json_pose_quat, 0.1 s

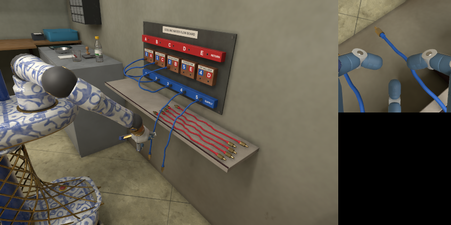R 465 -232 684, 44 41 -80, 64 48 60, 36, tips 0 -26 132, 23 13 132, -23 13 132. Base. Camera 7 -992 1314, 56 69 -46, 79 -61 4
{"arm": {"position": [0.465, -0.232, 0.684], "rotation": [0.113, 0.417, 0.852, 0.296], "gripper": 0.036, "thumb": [0.000, -0.026, 0.132], "index": [0.023, 0.013, 0.132], "middle": [-0.023, 0.013, 0.132]}, "base": [0.000, 0.000, 0.000]}

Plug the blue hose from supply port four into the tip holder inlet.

{"arm": {"position": [0.463, -0.241, 0.636], "rotation": [0.114, 0.399, 0.867, 0.276], "index": [0.022, 0.012, 0.132], "middle": [-0.022, 0.013, 0.132]}}
